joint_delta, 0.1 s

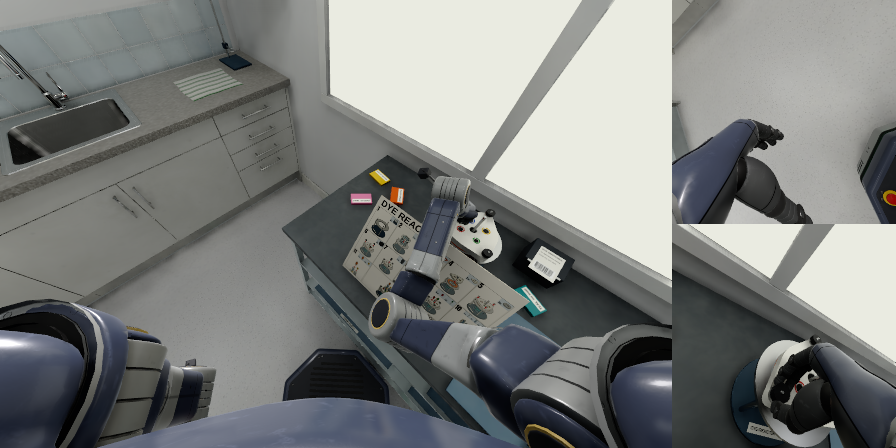R joints -31 34 51 86 -47 -76 35, 535 -325 982, 1 1 -100, 51 -86 -1, 17, tips 14 31 124, 24 63 125, 6 63 124, -10 41 58, -21 40 52. L joints 96 17 0 23 -7 -35 -33, 29 468 594, -38 -44 -81, -38 -73 57, 96, tips 15 12 123, 21 -106 124, 4 -106 125, -13 -107 122, -28 -104 102. Torso joints 720. Base. Camera 104 4 1570, 57 2 -82, 4 -100 0

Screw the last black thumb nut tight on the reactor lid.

R516585493378321414774485t504525490i498487496m499489495r499500499l500500500 L500500500499500500500500 B500500500
